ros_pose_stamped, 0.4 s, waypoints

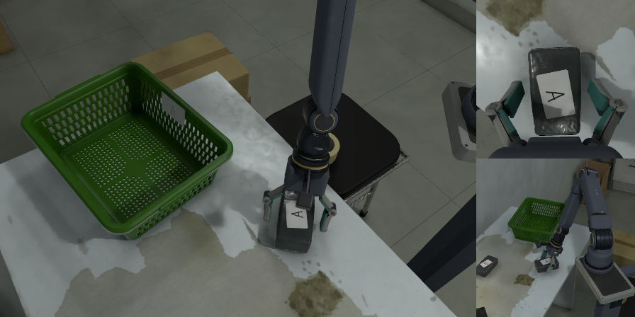R 402 132 21, 1 38 -93, 100 -1 0, 95. Camera 478 512 705, 6 -60 -80, -98 -17 5
pose: {position: {x: 0.4021, y: 0.1316, z: 0.0212}, orientation: {x: -0.699, y: -0.689, z: -0.138, w: 0.135}}
gripper: {position: 0.0945}

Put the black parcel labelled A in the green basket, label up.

pose: {position: {x: 0.4018, y: 0.1326, z: 0.0212}, orientation: {x: -0.698, y: -0.689, z: -0.137, w: 0.135}}
gripper: {position: 0.0428}
